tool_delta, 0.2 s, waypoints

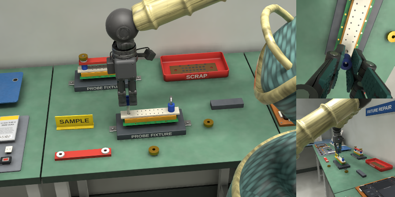R -82 847 1106, 0 100 0, 9 0 -100, 15. Camera 963, -2 61 79, 100 3 0

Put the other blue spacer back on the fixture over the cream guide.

R500501502500500500495
